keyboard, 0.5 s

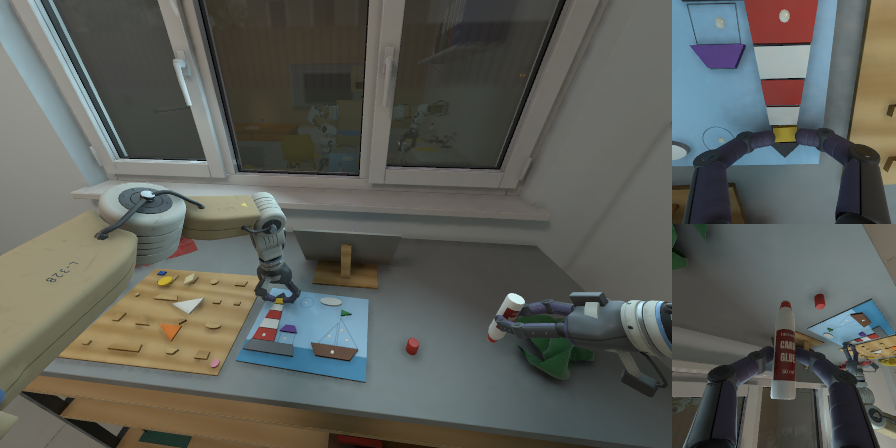R 312 353 256, -34 71 62, -88 0 -48, 19, tips 0 -18 146, 0 18 146. L -164 536 437, 0 100 0, -99 0 13, 20, tips 0 20 131, 0 -17 130. Base. Head 14 31. Camera 545, 0 53 85, 100 0 0

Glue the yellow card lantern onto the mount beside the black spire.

R> x15 L> f1 z8 thumb 0 8 2 index 0 -11 3
